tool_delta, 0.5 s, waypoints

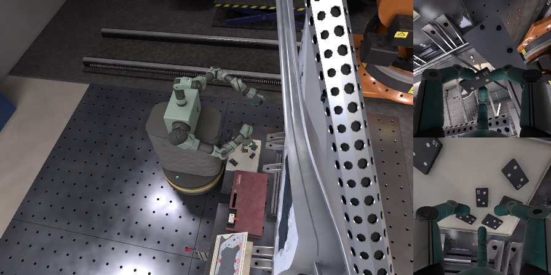R 141 2089 1297, 0 100 0, 54 0 84, 47, tips 0 -31 133, 27 16 133, -27 16 133. L 275 1835 1560, 74 65 -17, 15 8 99, 32, tips 0 25 131, 21 -10 133, -21 -11 133. Base. Camera 2492, -7 83 56, 100 9 0

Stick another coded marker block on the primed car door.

R503498561500500500501t500500500i500500500m500500500 L500500500500500500485t500499500i494500498m505502497 B500500500
